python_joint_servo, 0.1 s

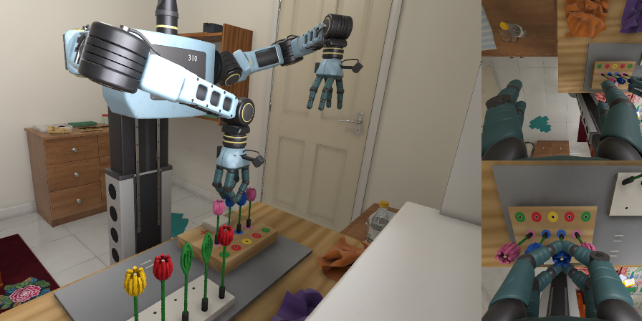R joints 89 20 -108 111 -98 73 1, 354 -14 169, 0 0 -100, 1 -100 0, 0, tips 19 -4 130, 19 6 131, -19 5 131, -19 -5 131. L joints 135 67 -118 108 -70 98 -52, 428 315 405, 0 0 -100, 0 -100 0, 112, tips 19 66 131, 19 -66 131, -19 -66 131, -19 66 131. Torso joints 785. Base. Camera 825 -554 465, -61 74 -27, 76 65 7
right.servo_j([1.556, 0.356, -1.885, 1.946, -1.703, 1.280, 0.026])
right.gripper.move(0.000)
right.move_thumb(0.019, -0.004, 0.130)
right.move_index(0.019, 0.006, 0.131)
right.move_middle(-0.019, 0.005, 0.131)
right.move_ring(-0.019, -0.005, 0.131)
left.servo_j([2.352, 1.166, -2.067, 1.883, -1.227, 1.706, -0.905])
left.gripper.move(0.112)
left.move_thumb(0.019, 0.066, 0.131)
left.move_index(0.019, -0.066, 0.131)
left.move_middle(-0.019, -0.066, 0.131)
left.move_ring(-0.019, 0.066, 0.131)
torso.move(0.785)
base.move(0.000, 0.000, 0.000)

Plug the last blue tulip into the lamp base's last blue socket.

right.servo_j([1.551, 0.357, -1.892, 1.946, -1.712, 1.274, 0.028])
right.move_thumb(0.019, 0.009, 0.124)
right.move_index(0.019, -0.016, 0.119)
right.move_middle(-0.019, -0.017, 0.118)
right.move_ring(-0.019, 0.017, 0.118)
